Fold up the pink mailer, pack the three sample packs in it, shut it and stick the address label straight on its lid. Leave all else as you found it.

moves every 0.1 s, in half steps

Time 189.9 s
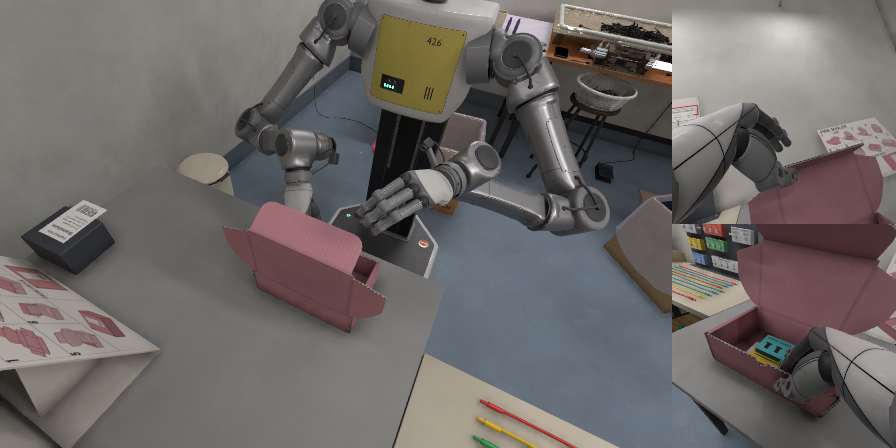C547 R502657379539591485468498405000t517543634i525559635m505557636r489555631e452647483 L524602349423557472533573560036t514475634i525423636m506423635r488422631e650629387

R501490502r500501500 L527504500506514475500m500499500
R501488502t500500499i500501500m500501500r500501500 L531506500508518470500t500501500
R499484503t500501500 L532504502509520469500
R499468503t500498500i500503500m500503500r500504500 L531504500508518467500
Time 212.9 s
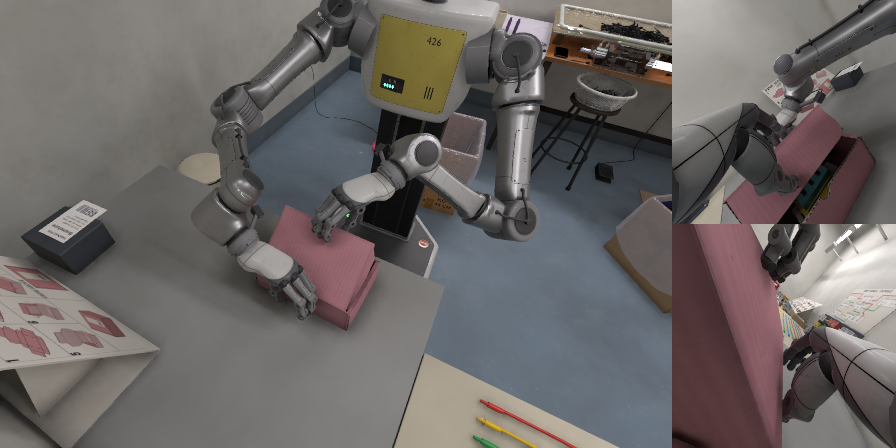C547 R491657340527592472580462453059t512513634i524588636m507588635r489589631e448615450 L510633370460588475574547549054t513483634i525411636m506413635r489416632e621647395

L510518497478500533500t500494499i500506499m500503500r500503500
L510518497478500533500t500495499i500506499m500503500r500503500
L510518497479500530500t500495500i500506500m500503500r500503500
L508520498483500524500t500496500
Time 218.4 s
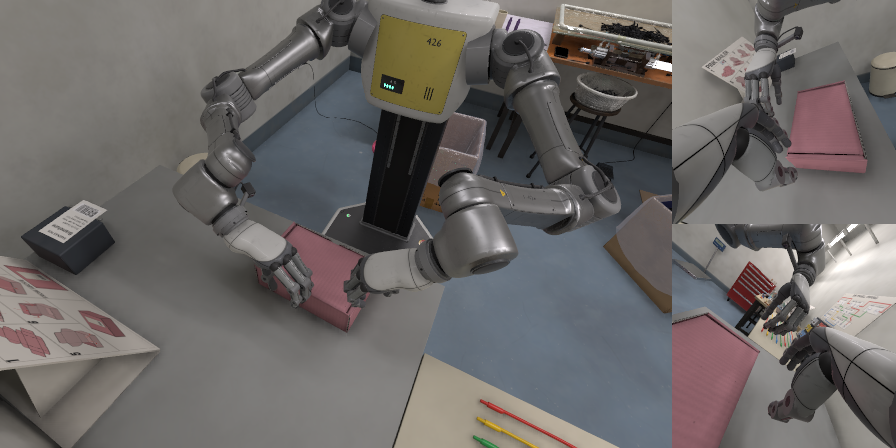C547 R489638336526592472579462452059t512513634i525589635m507588635r489589631e446604447 L529634333500599514600500500032t515473635i525425636m506425635r489425632e627604369

L499498503
hold
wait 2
B497498499
B487493498
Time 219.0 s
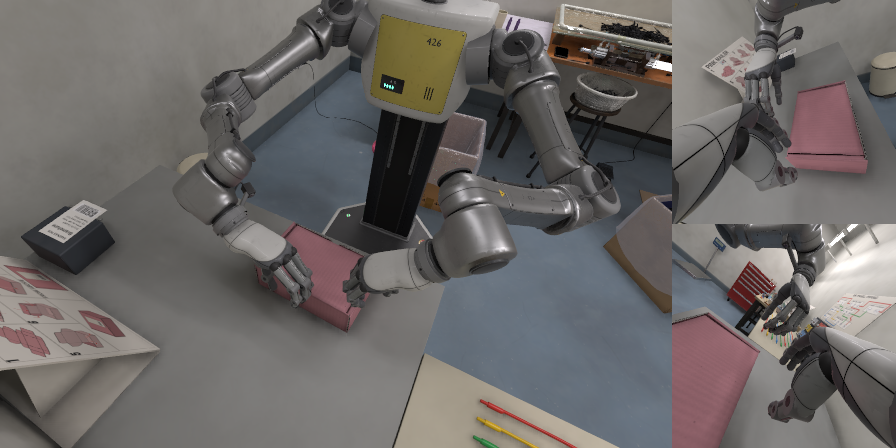C547 R489638336526592472579463451059t512513634i525589635m507588635r489589631e446604448 L529634333500599514600500500032t515473635i525425636m506425635r489425632e626604370

B473486495
B461480493
B456478492
B458479493
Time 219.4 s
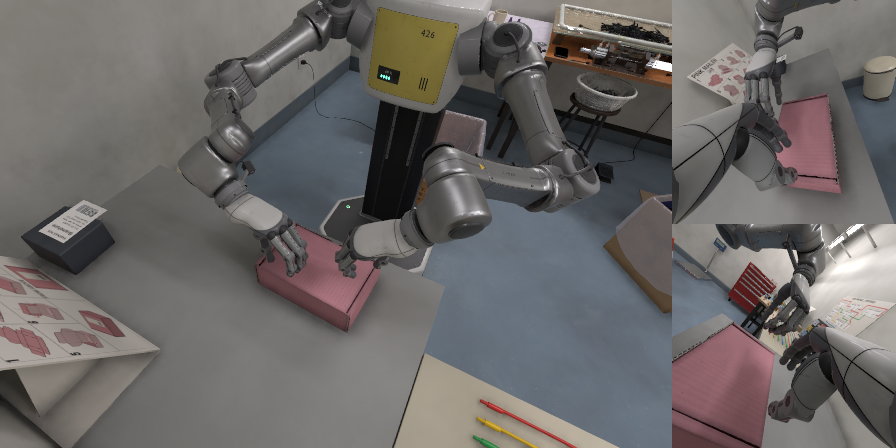C547 R485637356526592471578462450059t512513634i525589635m507588635r489589631e444604468 L525633353500599514600500498032t515473635i525425636m506425635r489425632e624604386

B466483494
B480489496
hold
hold
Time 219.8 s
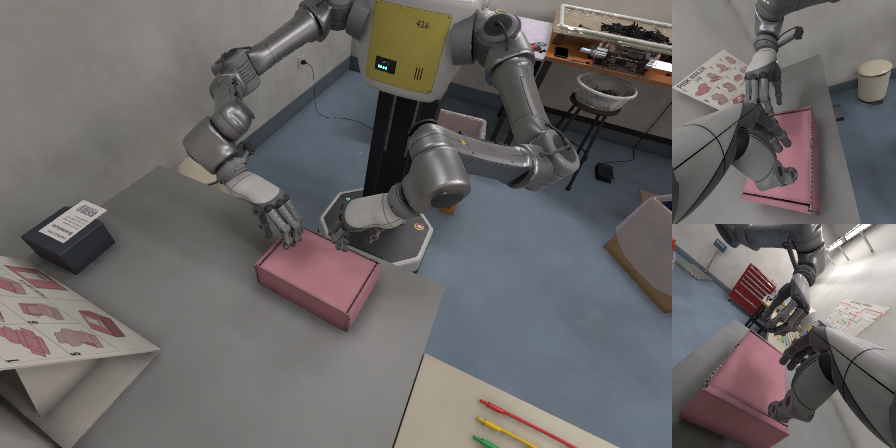C547 R483638368526592471577462449059t512513634i525589635m507588635r489589631e444604479 L522633364501599514600500497032t515473635i525425636m506425635r489425632e621604396

hold
hold
hold
hold
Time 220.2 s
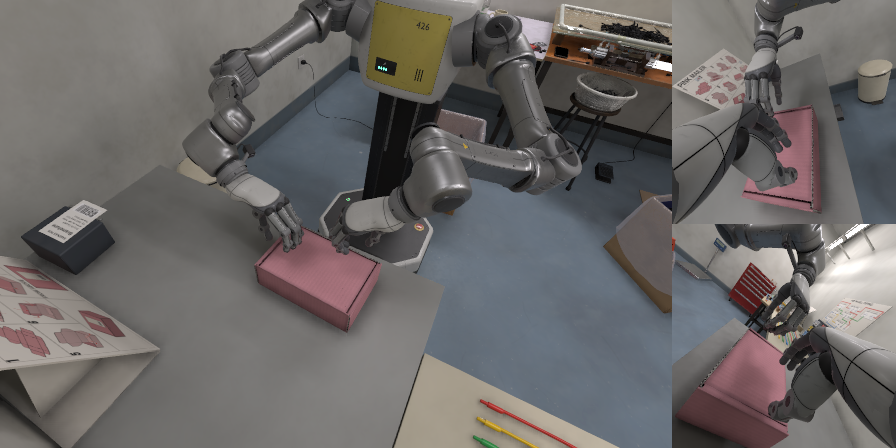C547 R483638367525592471577462449059t512513634i525589635m507588635r489589631e443604479 L523633363500599514600500497032t515473635i525425636m506425635r489425632e621604396

hold
hold
hold
hold
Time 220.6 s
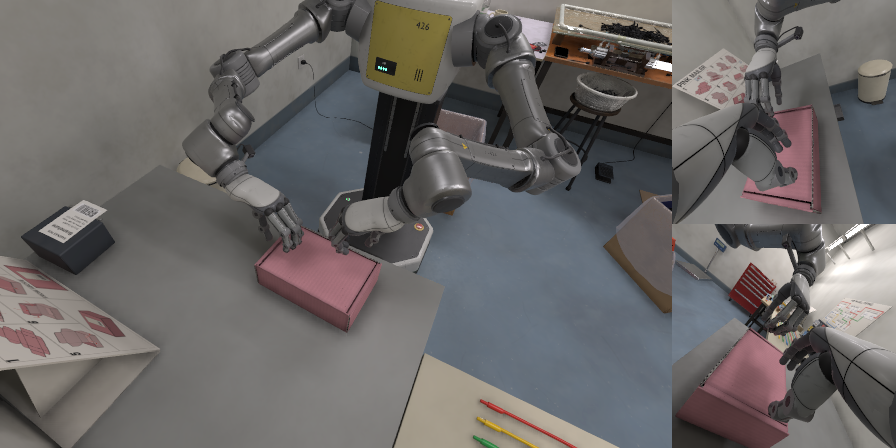C547 R483638367526592471577462449059t512513634i525589635m507588635r489589631e443604479 L523634363500599514600500497032t515473635i525425636m506425635r489425632e621604396

Ri500501501
Rt499495501i498506502m499489495r499495499
Rt498487501i496512502m499472481r499478489
Rt497481500i494518500m499463461r499458466
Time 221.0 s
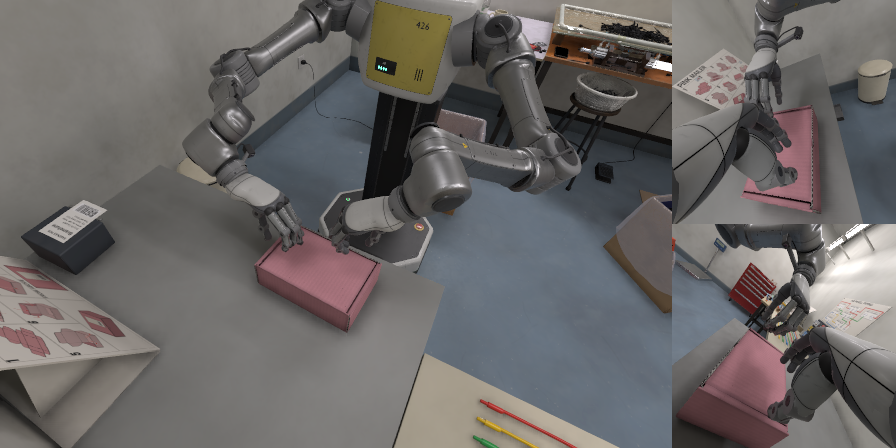C547 R483638367526592471577462449061t512511635i524593636m506582633r488586631e443604479 L523634363500599514600500497032t515473635i525425636m506425635r489425632e621604396

Rt497482498i493516497m501471452r500461450
Ri495511498r501479453
Rm501496487
Rm500499495
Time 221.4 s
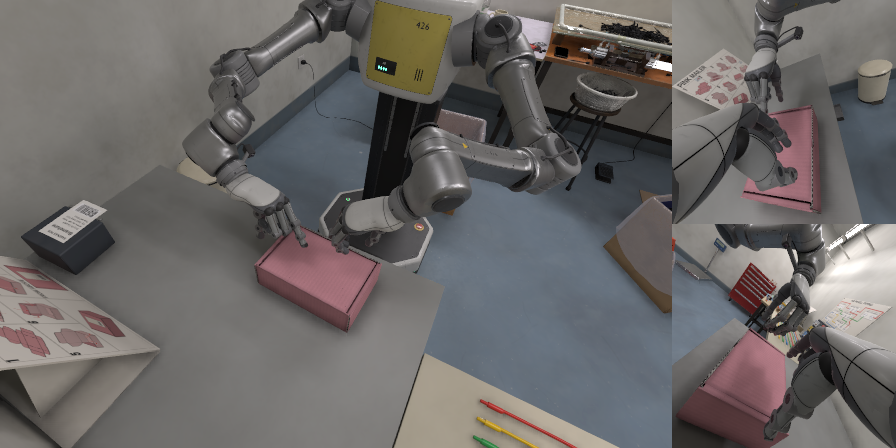C547 R483638367526592471577462449073t509491633i516613634m507547583r489543574e443604479 L523634363500599514600500497032t515473635i525425636m506425635r489425632e621604396

Rm500500498r501500497
R496498505499498503500t500504501i500498501r500500499
R483496511499496507500t501508501i500495501
R466492518498494517500t502510501i500491501
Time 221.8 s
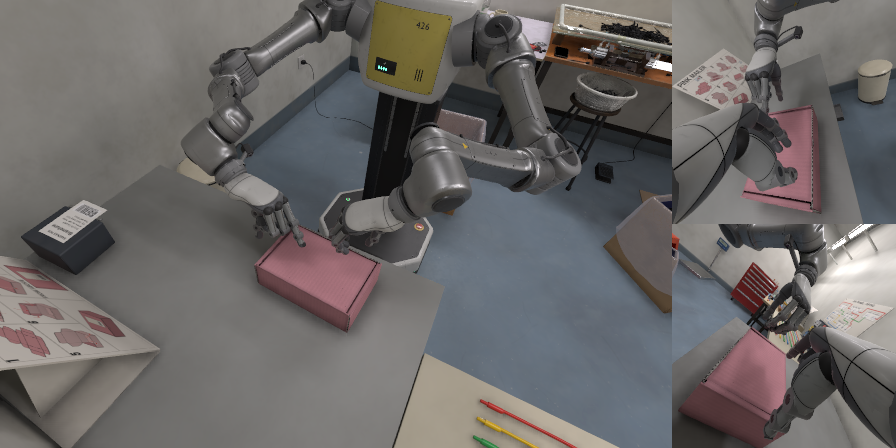C547 R481638368524593471579464450068t509494634i516609635m507547581r489543572e443604480 L523634363500599514600500497032t515473635i525425636m506425635r489425632e621604396

R448490525496488527500t502511500i500490500
R434488530496484531500t501509500i500490500
R430490530497484533500t501509500i500490500
R430490530497486533500t502509500i500489500
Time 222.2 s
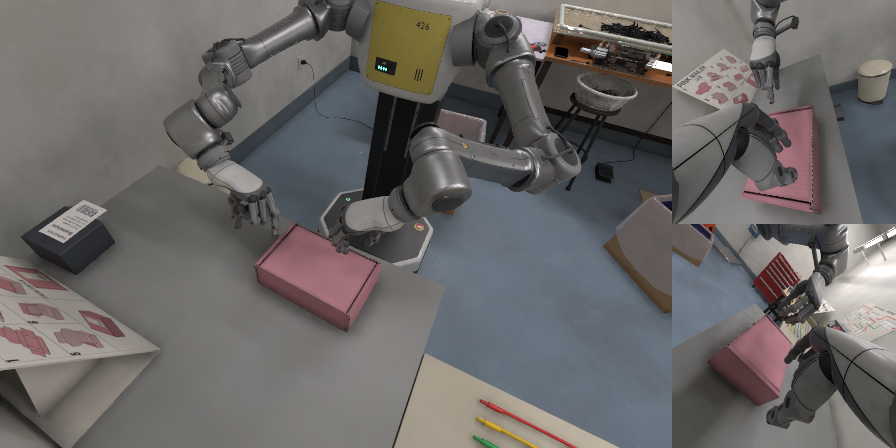C547 R467636373506595469590482460049t511506634i516596636m507547581r489543572e438598483 L523634363500599514600500497032t515473635i525425636m506425635r489425632e621604396

R431490532495484534500t502509500i500489500e481470512
R431490532495484534500t501509500i500489500e481468515
R429490533497484533500t501509500i500489500
R428490531497484533500t501508500i500489500
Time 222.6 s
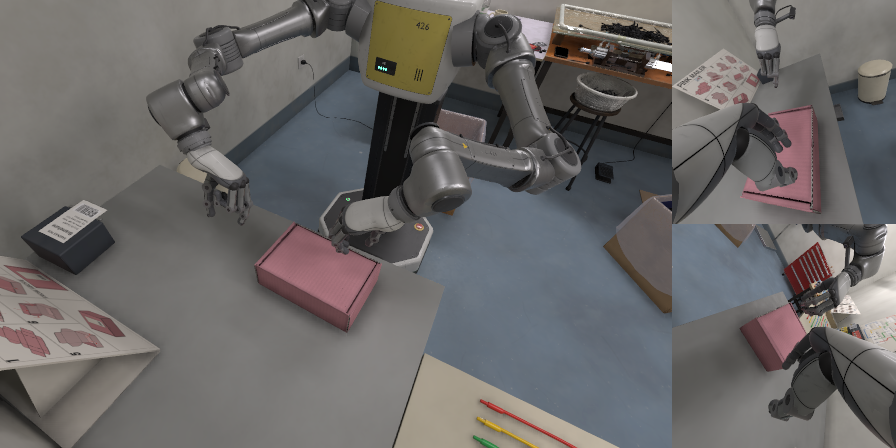C547 R451635379486593465596504471031t513517634i516582636m507547581r489543572e433592488 L523634363500599514600500497032t515473635i525425636m506425635r489425632e621604396

R431490532495486534500t501507500i500494500
R431492532495486534500t501507500i500494500
R431492532495484534500t500501500i500498500
R431490532498484535500t500506499i501489498m500500499r500500499
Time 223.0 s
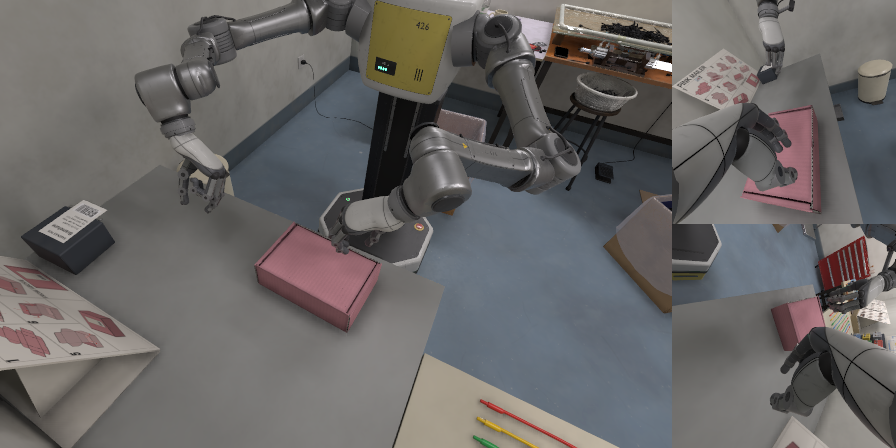C547 R436633385469586460595525481020t514524634i516575636m507547580r489543572e428589494 L523634363500599514600500497032t515473635i525425636m506425635r489425632e621604396

R431492532498486535500t500501500i500498500m500501500
R430492530495486534500t501504500m500501500e484484526
R429492533495484534500t500506499i500496499m500500499e484484529
R427492534495484534500t501515497i501486496m500500496r500500497
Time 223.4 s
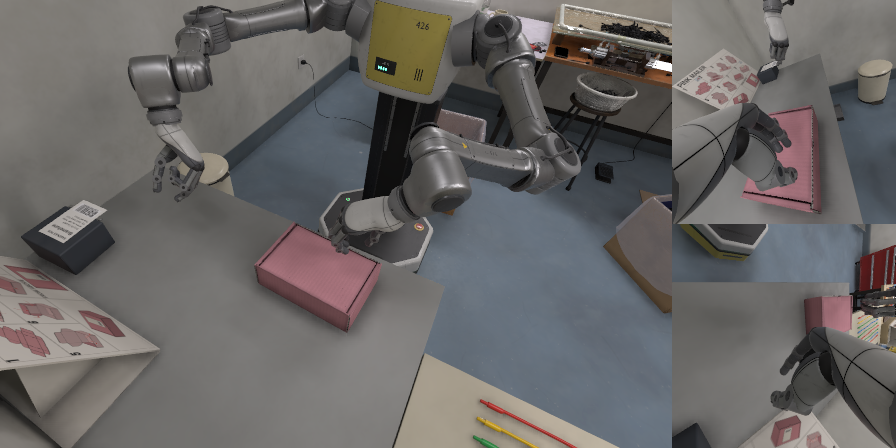C547 R417631392452573452586551492015t515528634i517571635m507547580r489543571e424585502 L522634363500599514600500497032t515473635i525425636m506425635r489425632e621604396

R429494533495486534500t500501500i499501500m500499500r500500501
R429494533495486534500m500500502
R431494532495484534500m500500502
R428492531495484534500m500500501
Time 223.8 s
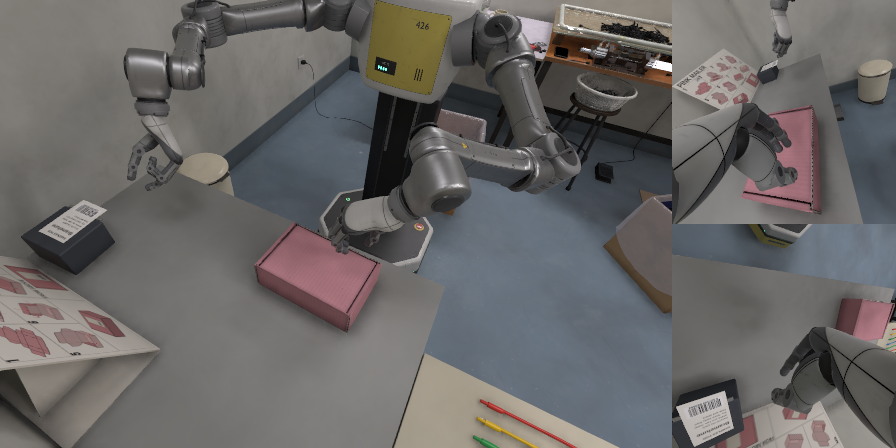C547 R403630397442560444573569498011t515531634i516570635m507547580r489543571e420584511 L522634363500599514600500497032t515473635i525425636m506425635r489425632e621604396

R429494533495486534500i500501500
R433498531495486534500
R441504526495484534500
R451514523495484534500
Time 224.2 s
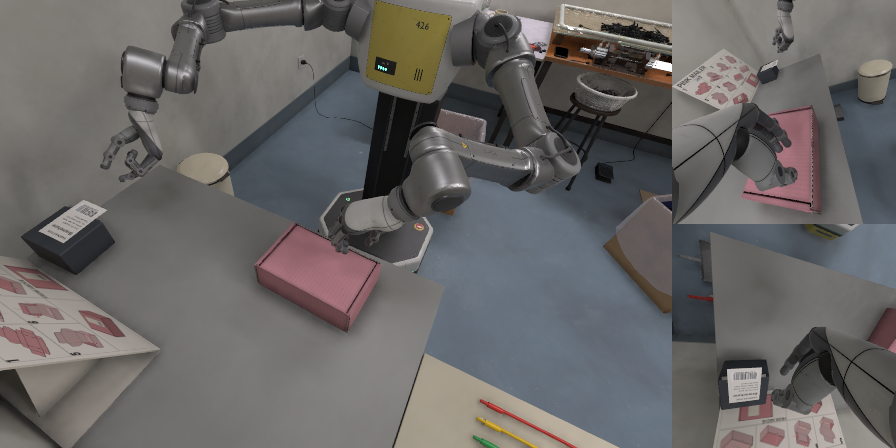C547 R386629404436540434550586504014t515529634i516572635m507547580r489543572e418584520 L522634363500599514600500497032t515473635i525425636m506425635r489425632e621604396

R463524520495484534500
R473534514495484534500
R483546511494486535500
R493552508494486535500
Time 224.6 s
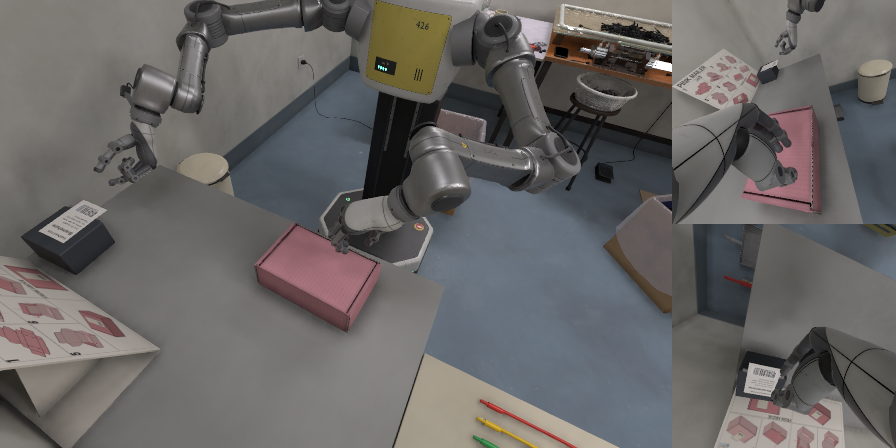C547 R378636407437521426526596505014t515529634i516572635m507547580r489543572e417590526 L522634363500599514600500497032t515473635i525425636m506425635r489425632e621604396

R500556504495484534500
R504552503495486530500
R504540503494490523500
R504524503496494514500
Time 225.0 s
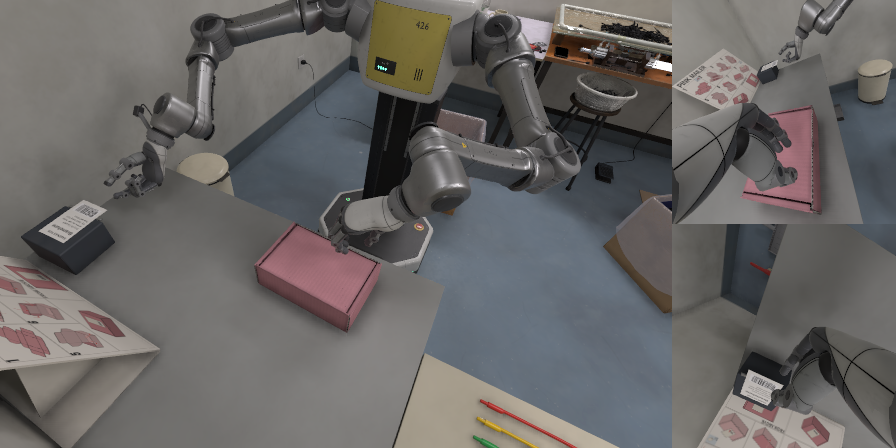C547 R378645407441507420506600504014t515529634i516572635m507547580r489543572e418600529 L522634363500599514600500497032t515473635i525425636m506425635r489425632e621604396

hold
R503500501499500503500
hold
R503498501500500500500
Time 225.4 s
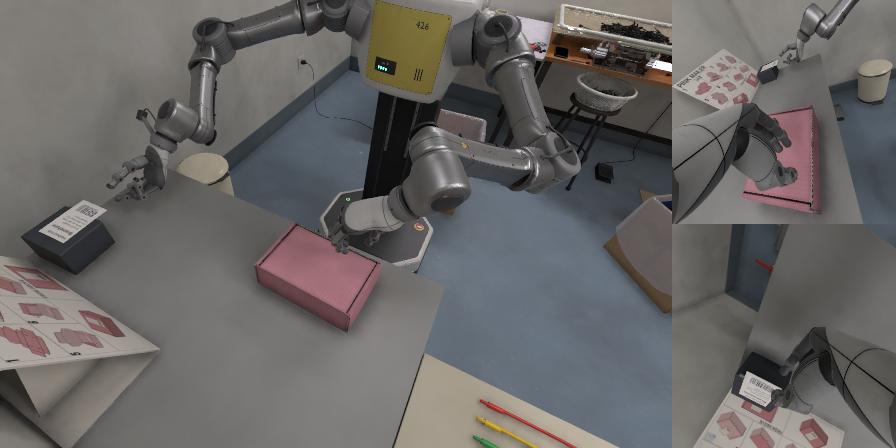C547 R378647407442503418501600503014t515529634i516572635m507547580r489543572e419602530 L522634363500599514600500497032t515473635i525425636m506425635r489425632e621604396

R497498499t500502500i500498500
R491500496t500504499i500496499m500500499r500500499
R482504487500498500500t500501500i500499500m499500500
R473510478t500501500i500499500
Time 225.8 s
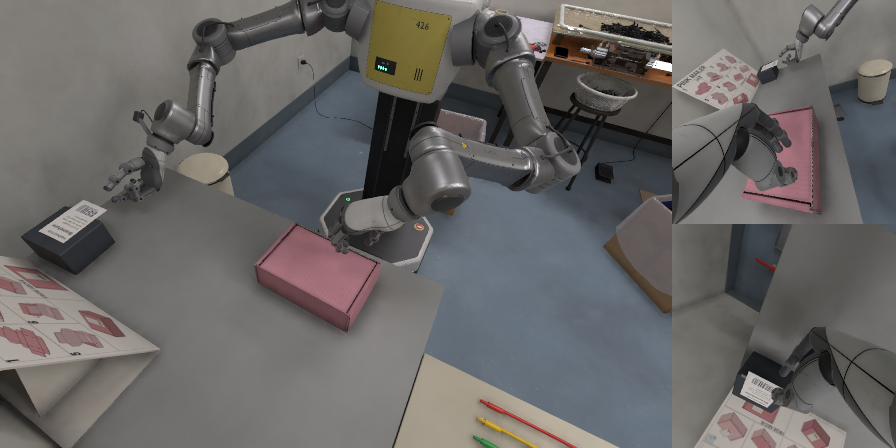C547 R376648405443503418502600503010t516532634i516569635m507547580r489543571e419602528 L522634363500599514600500497032t515473635i525425636m506425635r489425632e621604396

R468512474t500504499i501496499m500500499r500500499
R473508474t500501500i500499500m501500500r500500501
R479502477t501503501i500497501r500500501
R485498481m500500501
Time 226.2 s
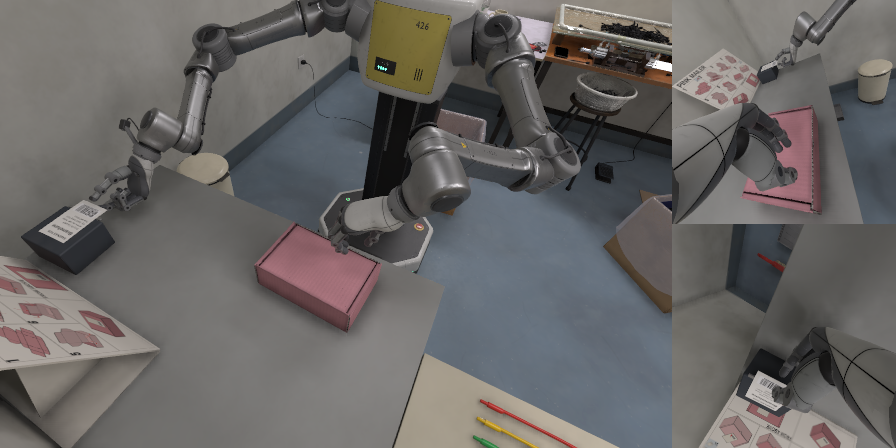C547 R370650400443503418502600503008t516533633i517568635m507547580r489543571e421603520 L522634363501599514600500497032t515473635i525425636m506425635r489425632e621604396

R493498486t500501500i500499500
Rt501506498i501494498m499500499r500500499
Rt500501500i500499500m499500500r501500500
Rr501500500
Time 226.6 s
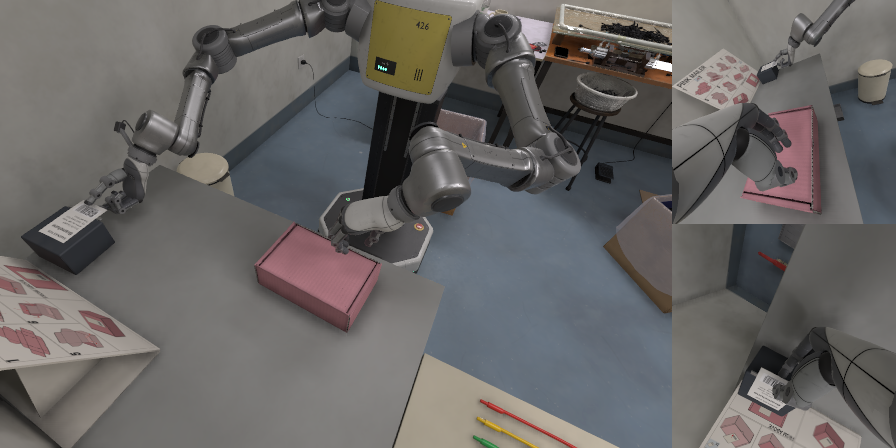C547 R368651397443504418502600503002t516537634i517564635m506547580r489543571e422603518 L522634363500599514600500497032t515473635i525425636m506425635r489425632e621604396

R501498502t500501501i500498501m500500501
Rt500504500i500495500r499500500
Rt501505500i501494500r499500500
Rt501505500i501494500
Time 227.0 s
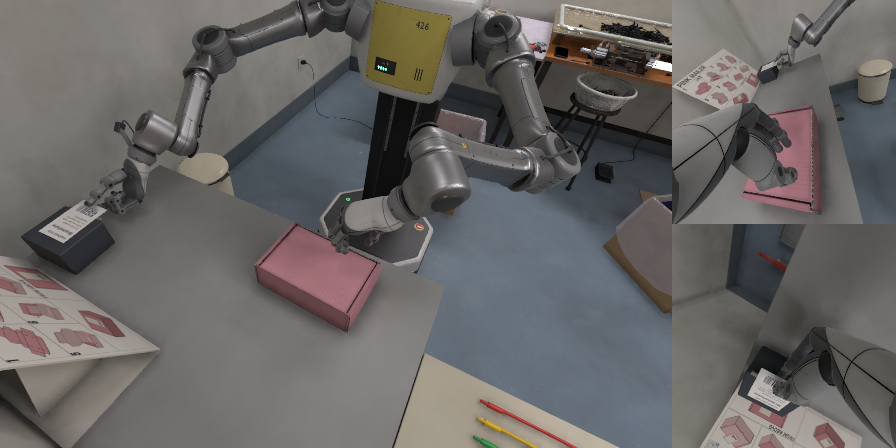C547 R368651397443504418502600503000t517540634i518560636m506547581r489543571e422604518 L522634363500599514600500497032t515473635i525425636m506425635r489425632e621604396

Rt501504500i501494500
Rt501504500
Rt500502500
Rt501505498i501494498m500500499r500500499
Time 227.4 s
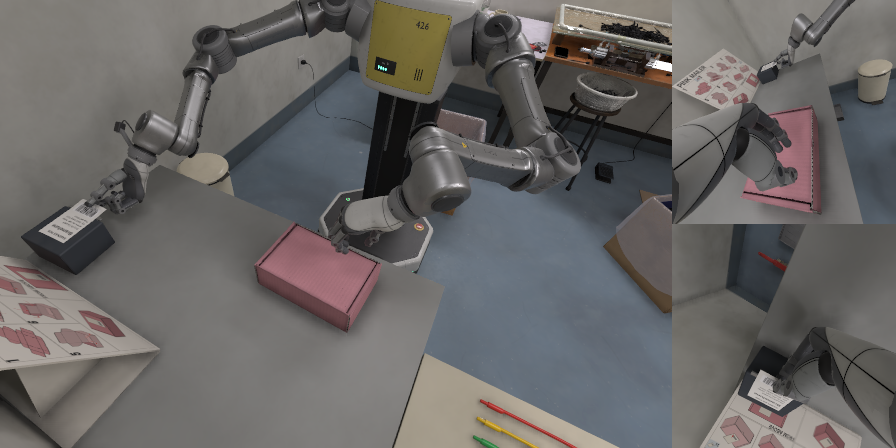C547 R368651397443504418502600503000t517542635i518556636m506547581r489543571e422604518 L522634363500599514600500497032t515473635i525425636m506425635r489425632e621604396

Rt501509497i501491497m500500496r500500497
Rt501509497
Rt501513497i501491497m500500496r500500497
Rt501512497m500500497r500500497
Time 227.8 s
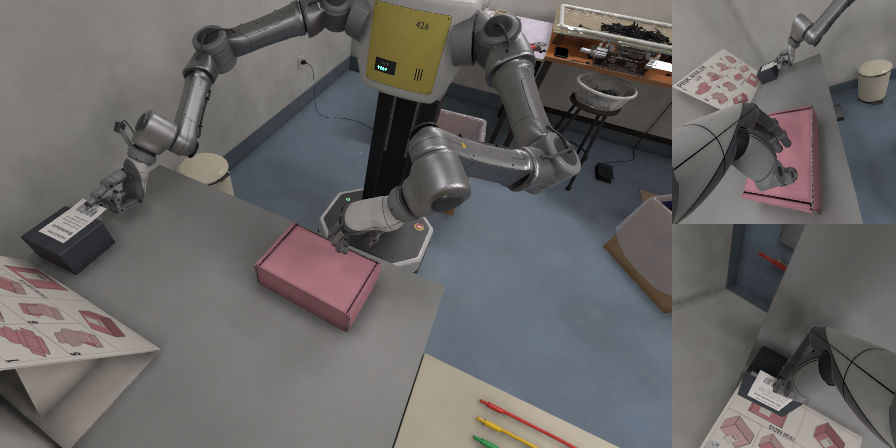C547 R368651397443504418502600503000t517542635i518554635m506547576r489543568e422604518 L522634363500599514600500497032t515473635i525425636m506425635r489425632e621604396

Rt501512497m500500497r500500497
Rt501511496m500500497r500500497
Rt501511496m500500497r500501497
hold
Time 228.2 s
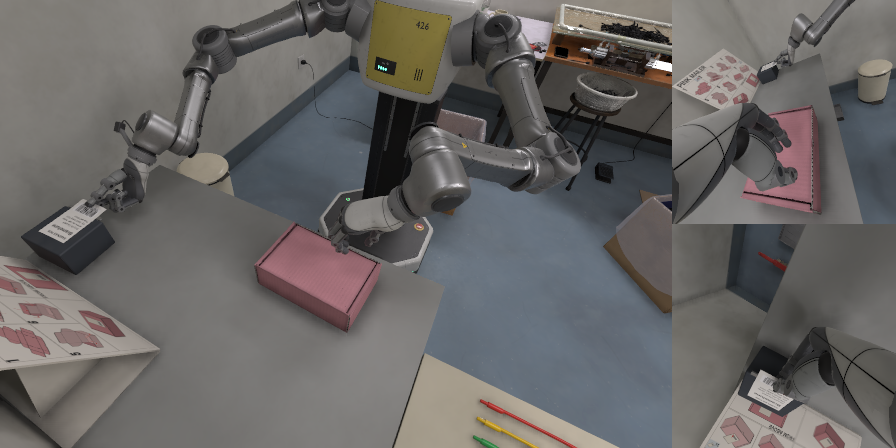C547 R368651397443504418502600503000t517543635i518554635m506547572r489544564e422604518 L522634363500599514600500497032t515473635i525425636m506425635r489425632e621604396

Rt501511497i502490497m501500497r500501497
hold
R504496503t501511497m500501497r500501498
hold
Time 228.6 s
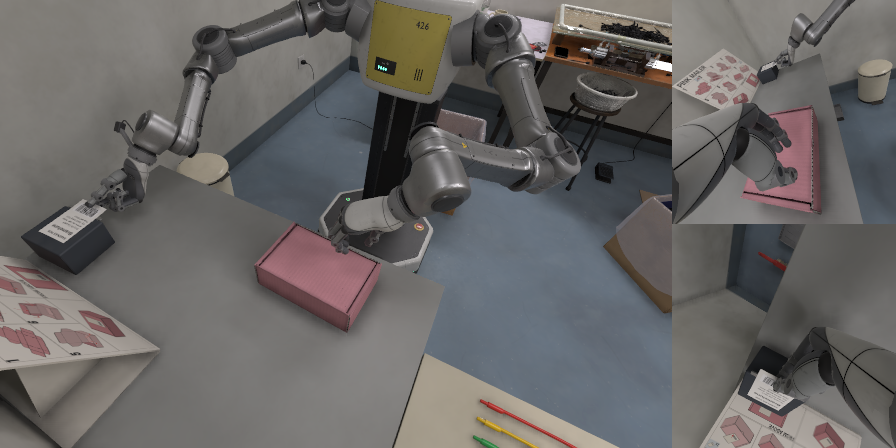C547 R368651397443504418502600503000t517544635i519555636m507548569r489545561e422603518 L522634363500599514600500497032t515473635i525425636m506425635r489425632e621604396

hold
R504492503498500501500t501510496m500501499r500501499
R504486503
R505478504496500502500
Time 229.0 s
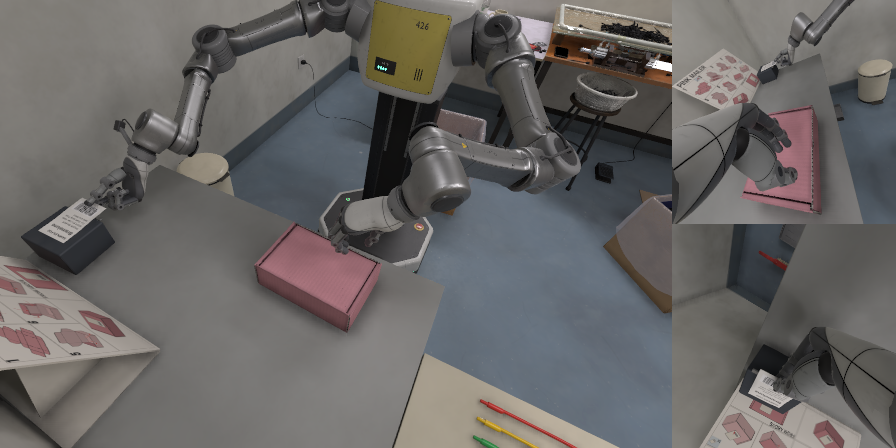C547 R368649397443503418501600502000t517544634i519555636m507549568r489546560e422603518 L522634363501599514600500497032t515473635i525425636m506425635r489425632e621604396

R505468506
R506456508500500500500
R508446507504498498500
R514446506505500497500
